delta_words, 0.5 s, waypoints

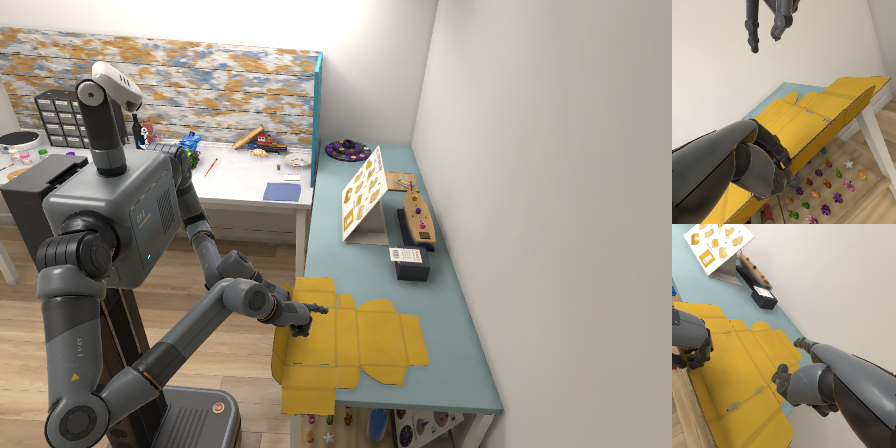R -51 801 675, 5 100 3, 89 -6 45, 4, tips 39 71 102, 33 142 97, 6 41 65, -13 38 60. L -109 927 833, 16 99 -3, -97 17 15, 0, tips 17 -43 122, 25 -59 124, 6 -57 124, -13 -53 120. Base. Camera 1838, 4 56 83, 100 -7 0

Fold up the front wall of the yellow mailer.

R left 1 up 1 ccw 1 open 1t500500501i500500500m500500500r500499500 L left 9 down 2 away 4 cw 2 tipleft 1t505472484i498518493m500510496r500503499 B500500500
